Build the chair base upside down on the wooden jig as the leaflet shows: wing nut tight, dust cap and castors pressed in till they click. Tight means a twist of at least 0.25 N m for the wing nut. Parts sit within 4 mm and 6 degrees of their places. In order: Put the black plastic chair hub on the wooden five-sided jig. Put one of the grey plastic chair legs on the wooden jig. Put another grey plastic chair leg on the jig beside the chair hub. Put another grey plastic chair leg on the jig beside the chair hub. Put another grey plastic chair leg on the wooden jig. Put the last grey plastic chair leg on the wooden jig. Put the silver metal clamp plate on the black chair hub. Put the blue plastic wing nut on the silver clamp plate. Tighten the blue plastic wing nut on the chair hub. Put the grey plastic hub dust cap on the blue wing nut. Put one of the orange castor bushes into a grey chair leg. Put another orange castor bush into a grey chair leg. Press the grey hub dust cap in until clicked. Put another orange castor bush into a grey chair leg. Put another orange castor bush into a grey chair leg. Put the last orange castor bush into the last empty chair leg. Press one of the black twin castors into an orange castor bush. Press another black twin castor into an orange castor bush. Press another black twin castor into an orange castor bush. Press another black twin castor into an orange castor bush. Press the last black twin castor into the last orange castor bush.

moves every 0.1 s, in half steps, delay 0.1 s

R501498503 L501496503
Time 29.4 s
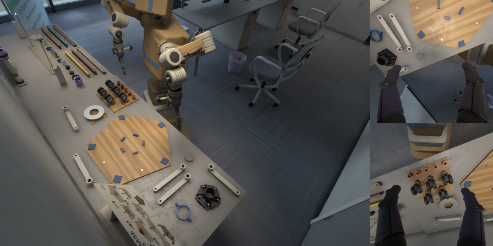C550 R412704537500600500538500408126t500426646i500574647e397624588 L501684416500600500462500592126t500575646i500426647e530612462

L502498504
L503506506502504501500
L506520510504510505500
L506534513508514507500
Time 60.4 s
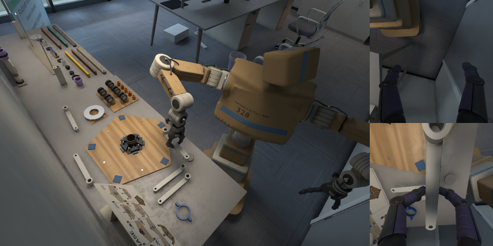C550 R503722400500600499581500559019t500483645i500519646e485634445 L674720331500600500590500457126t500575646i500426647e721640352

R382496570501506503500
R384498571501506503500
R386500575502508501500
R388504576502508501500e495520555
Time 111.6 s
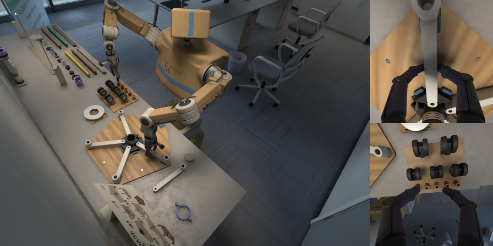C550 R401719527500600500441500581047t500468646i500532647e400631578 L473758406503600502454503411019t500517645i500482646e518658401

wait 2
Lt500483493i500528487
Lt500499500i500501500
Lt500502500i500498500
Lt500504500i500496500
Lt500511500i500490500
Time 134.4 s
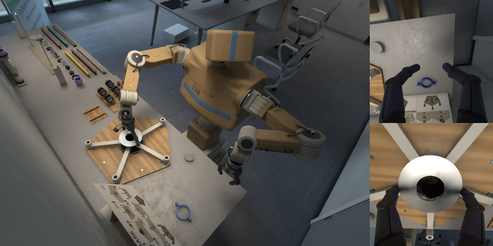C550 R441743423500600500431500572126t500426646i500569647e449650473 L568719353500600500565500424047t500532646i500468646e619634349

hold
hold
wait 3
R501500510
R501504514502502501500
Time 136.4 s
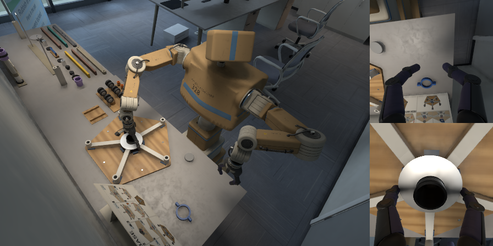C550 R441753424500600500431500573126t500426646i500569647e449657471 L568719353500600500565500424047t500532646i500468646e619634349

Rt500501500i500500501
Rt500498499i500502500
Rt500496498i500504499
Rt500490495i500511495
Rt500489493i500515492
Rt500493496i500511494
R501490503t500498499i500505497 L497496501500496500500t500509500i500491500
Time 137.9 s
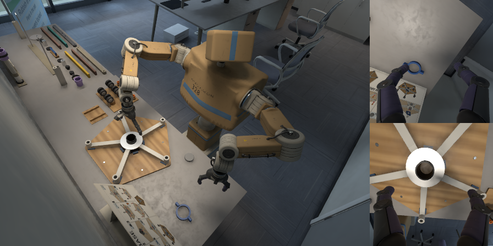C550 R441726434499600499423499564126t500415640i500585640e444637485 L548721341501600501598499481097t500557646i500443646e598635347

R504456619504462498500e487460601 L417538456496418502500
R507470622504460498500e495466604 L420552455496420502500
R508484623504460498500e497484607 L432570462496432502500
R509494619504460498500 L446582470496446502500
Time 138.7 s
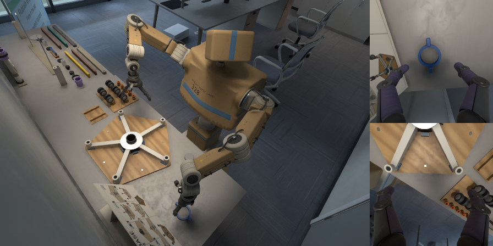C550 R443716478499600500402499518126t500415640i500585640e441631531 L521745327501600501575499566097t500557646i500443646e563657356

R504510514 L503514499
hold
L504498500
hold
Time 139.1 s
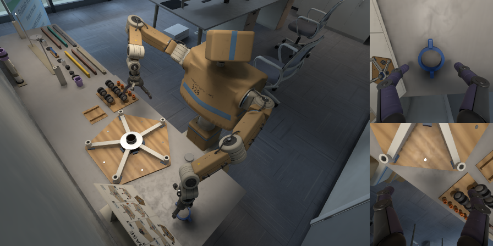C550 R443719484499600500401499511126t500415640i500585640e441633534 L520751326501600501574499568097t500557646i500443646e562661357

hold
hold
R503496499 L506496501
R504496498 L510496503
L508498502
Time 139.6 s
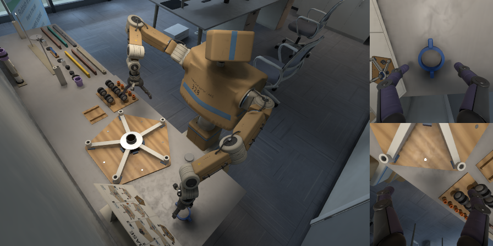C550 R443719484499600501401499511126t500415640i500585640e441633534 L521751326500600500574499568097t500557646i500443646e562661356

L506498501
hold
hold
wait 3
L503508502499496502500t500494501i500506501
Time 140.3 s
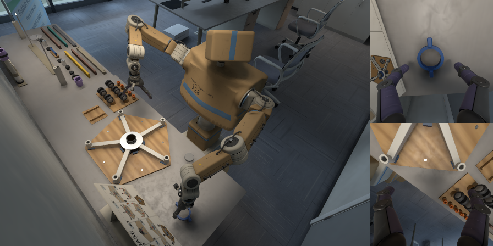C550 R443719483499600501401499511126t500415640i500585640e441633534 L521751326500600500574499568097t500557646i500443646e563661356

L503518499497494501500t500481500i500525500
L503516499t500493501i500509501
L503512502t500481498i500527497
L503522502t500508499i500490499
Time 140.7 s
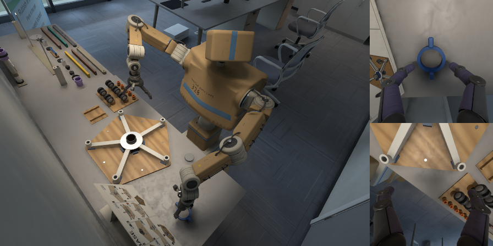C550 R443719483499600501401499511126t500415640i500585640e441633534 L521754326500600499572500569069t500544647i500458647e562663356

L503536502
L505536503
L505528503t500505500i500492500
L503514502
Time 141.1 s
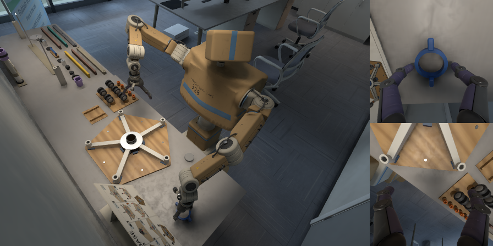C550 R443719483499600501401499511126t500415640i500585640e441633534 L521761326500600500572500570083t500551646i500451647e560668358

hold
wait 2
Lt500492500i500506500
Lt500486500i500512500
hold
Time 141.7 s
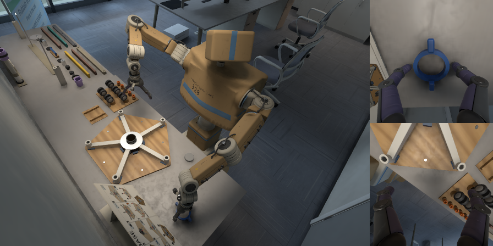C550 R443719483499600501401499511126t500415640i500585640e441633534 L521764326500600499572500569085t500551646i500449647e560670359

Lt500493500i500511500
Lt500502500i500507500
Lt500493500i500521498
Lt500483498i500532494
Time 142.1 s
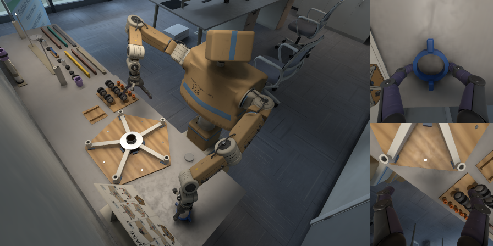C550 R443719483499600501401499511126t500415640i500585640e441633534 L521764326500600499572500569072t500544646i500455647e560670359

Lt500478497i500532493
Lt500473495i500534491
hold
hold
L503476502t500477497i500532493
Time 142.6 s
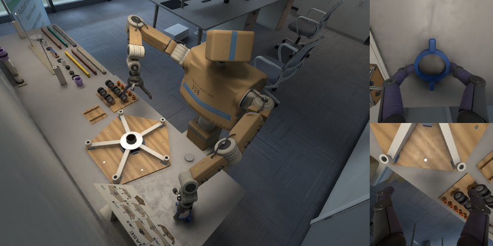C550 R443719483499600501401499511126t500415640i500585640e441633534 L521764326500600499572500569069t500544646i500459647e560670359

L503452502t500481497i500528494
L504422505t500483498i500525495
L506400506t500484498i500523496e515428486
L504390505502502501500t500485498i500522496
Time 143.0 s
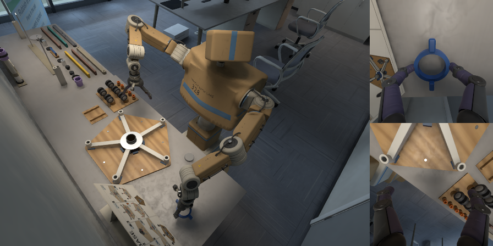C550 R443719483499600501401499511126t500415640i500585640e441633534 L521751326500600499572501569069t500544646i500458647e563663356

L502390504502504501500t500486499i500521497
L497406505501508498500i500520497
L494434506501510498500t500487499
L494478506501508498500i500519497
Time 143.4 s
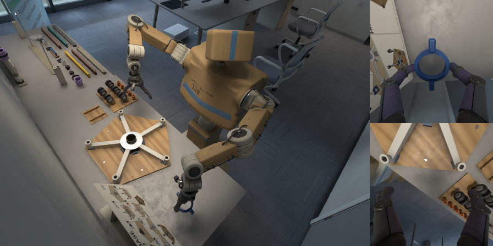C550 R443719484499600501401499511126t500415640i500585640e441633534 L520730326499600499575501566070t500545646i500458647e565648355

L500512504501506498500
L502516504t500487499
hold
Li500518498
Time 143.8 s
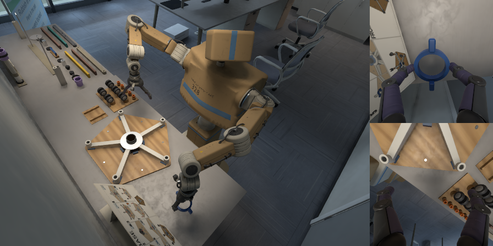C550 R443719483499600501401499511126t500415640i500585640e441633534 L519731326500600500577500563070t500545646i500458647e563648357

hold
hold
B500496500
B499489500
B498481500
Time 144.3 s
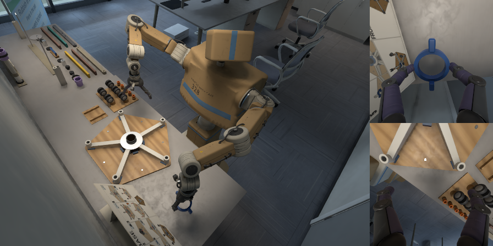C550 R443719484499600501401499511126t500415640i500585640e440633534 L518731327500600500577500563070t500545646i500458647e562648357

B497472500
L500496507 B496465500
B496459500
B496452500
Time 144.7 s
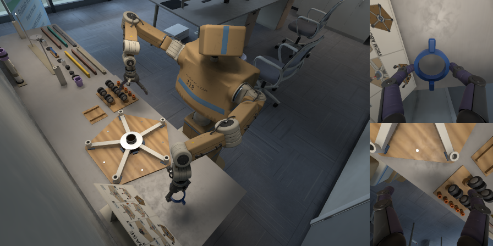C550 R434719495499600501401499511126t500415640i500585640e433633544 L510731338500600500577500563070t500545646i500458647e555648367

B495447500
B494442500
B494438500
B493434500
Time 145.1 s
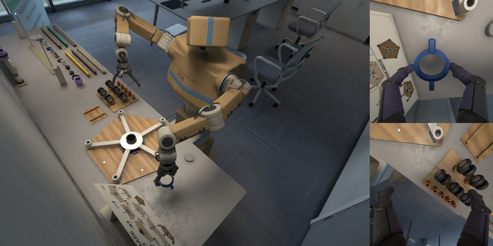C550 R419719514499600501401499511126t500415640i500585640e419633561 L495731356500600500577500563070t500545646i500458647e541648385

B493432500
B494433500
B494433500
B493433500
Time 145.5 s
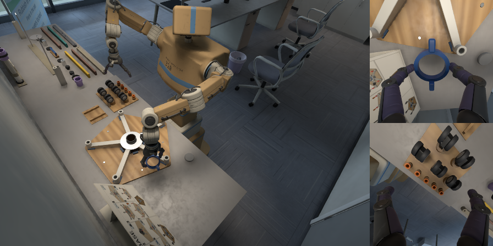C550 R403719534499600501401499511126t500415640i500585640e400633584 L478731377500600500577500563070t500545646i500458647e522648408

R503498502 B493438500
B494439500
B495445500
R504496498500500500500 B495449500
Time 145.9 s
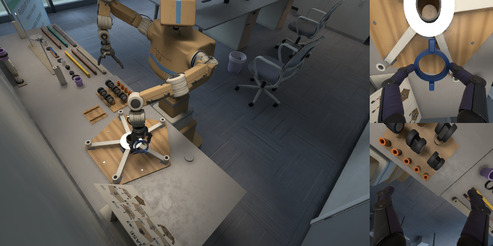C550 R383719559500600501401499511126t500415640i500585640e383633606 L459731402500600499577500563070t500545646i500458647e505648430

R504496498 B495455500
B496463500
B497469500
B498477500
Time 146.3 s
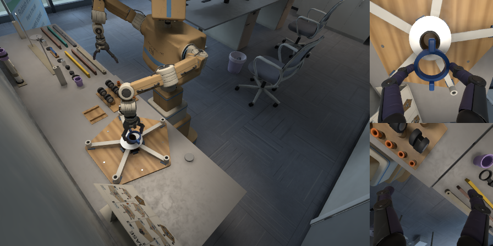C550 R372719574500600500401500511126t500415640i500585640e370633622 L447731417500600500577500563070t500545646i500458647e492648445

B499485500
B499493500
hold
hold
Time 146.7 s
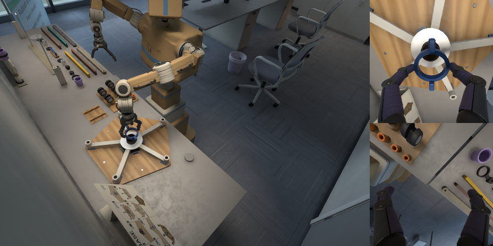C550 R368719578500600501401500511126t500415640i500585640e366633628 L444731421500600500577500563070t500545646i500458647e488648451

hold
hold
hold
hold
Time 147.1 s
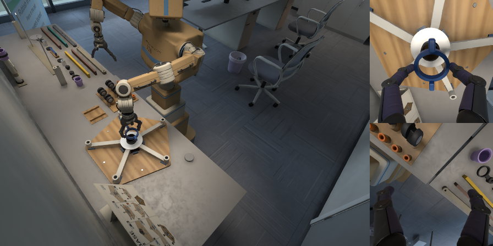C550 R368719578500600501401500511126t500415640i500585640e366633628 L444731421500600500577500563070t500545646i500458647e488648451

hold
L498504508500506500500
L490512513500510500500
L490524513500510500500
L494534510500508500500
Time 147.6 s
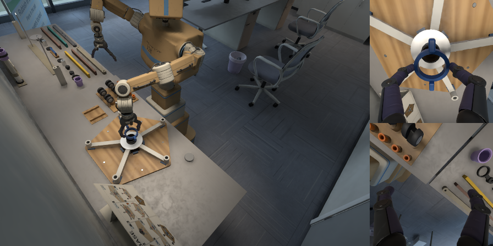C550 R369719578500600501401500511126t500415640i500585640e366633628 L442732422500600500580500561070t500545646i500458647e486649452

L499530506
L502522504
L505510503
hold
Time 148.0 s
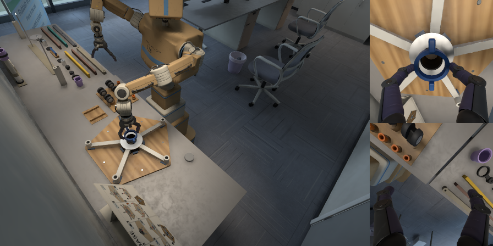C550 R369719578500600501401500511126t500415640i500585640e366633628 L441739423501600500582500558070t500545646i500458647e484653453

hold
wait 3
L503496502
hold
hold
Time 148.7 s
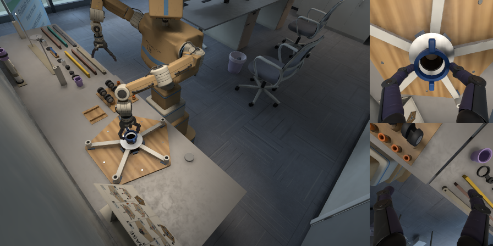C550 R369719578500600501401500511126t500415640i500585640e366633628 L441740423500600500582500558070t500545646i500458647e485653453

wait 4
L504508505499496502500
L503516506499494502500
L504518505500496500500
L503516502
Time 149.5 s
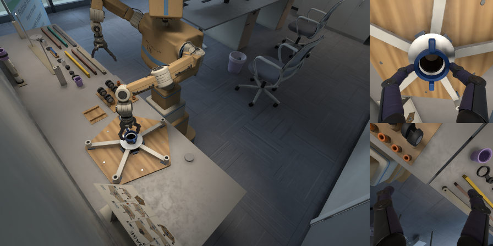C550 R369719578500600501401500511126t500415640i500585640e366633628 L441742423500600499580500560070t500545646i500458647e485655452

L503516502
L505512503
L505510503
L505508503
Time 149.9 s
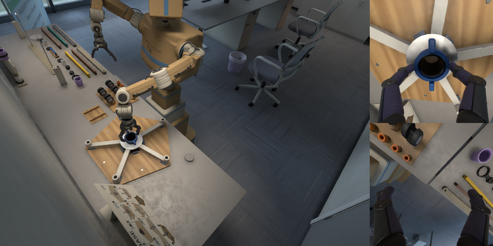C550 R369719578500600501401500511126t500415640i500585640e366633628 L441746423500600500580500560070t500545646i500458647e484657453

L505504503
hold
hold
L505500503500514500500t500481497i500528494
L505500503500532500500t500476496i500535491
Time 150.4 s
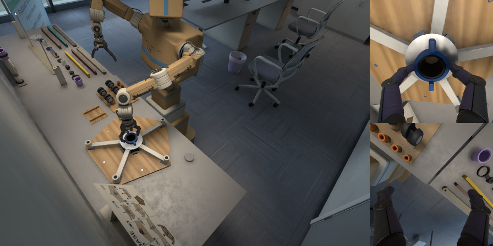C550 R369719578500600501401500511126t500415640i500585640e366633628 L441747423500600499580500560070t500544646i500458647e484658453

L505500503500550500500i500536491
L505500503500566500500t500476496
L505500503500580500500e498502503
L505500503500586500500
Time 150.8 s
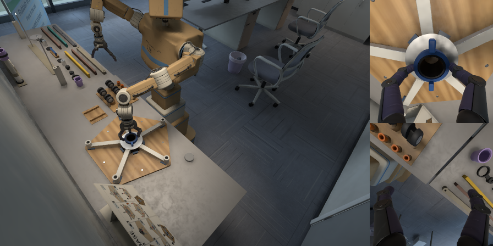C550 R369719578500600501401500511126t500415640i500585640e366633628 L441747423500600499596500529069t500543646i500458647e484657453

L505500503500588500500e496508502
L504500505500588500500
L504500505502588501500e495504501
L505500503502588501500
